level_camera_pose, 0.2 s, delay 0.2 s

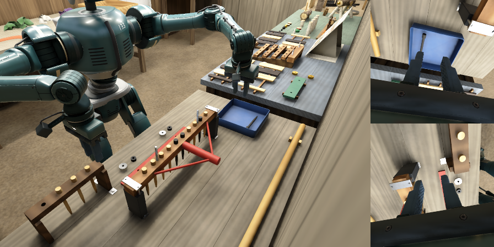R -255 464 463, 1 100 0, -82 1 57, 30. L 210 458 792, 14 97 20, -82 1 57, 30. Base. Camera 702, 0 61 79, 100 1 0
R436616366501600500418501557030 L552614448514597520418501557030 B500500500

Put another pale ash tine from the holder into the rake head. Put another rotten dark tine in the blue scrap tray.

R413618358501600500418501557030 L531614432502600502418501557030
